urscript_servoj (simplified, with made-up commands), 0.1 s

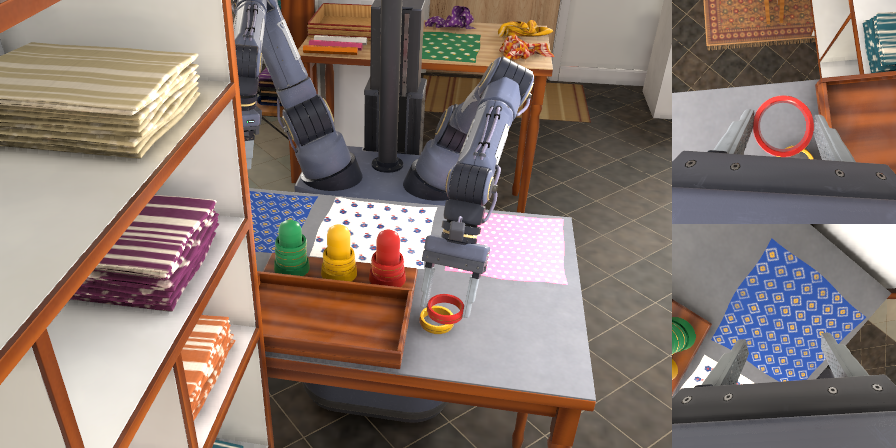R joints -28 -7 -21 110 -30 76 64, 348 -295 181, 9 -11 -99, -77 -64 0, 84. L joints 0 45 6 61 -24 47 0, 708 212 108, 49 -9 -87, -18 -98 0, 67. Torso joints 399. Base. Camera 1716 233 940, -82 -18 -55, -20 98 -2
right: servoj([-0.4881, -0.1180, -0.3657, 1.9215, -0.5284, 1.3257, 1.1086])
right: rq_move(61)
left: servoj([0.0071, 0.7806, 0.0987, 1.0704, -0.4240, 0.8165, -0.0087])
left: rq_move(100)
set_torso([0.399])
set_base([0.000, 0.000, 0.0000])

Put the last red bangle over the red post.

left: servoj([-0.0248, 0.6484, 0.0839, 1.2438, -0.4334, 0.7895, 0.0434])
left: rq_move(124)
set_base([0.000, 0.000, 0.0002])
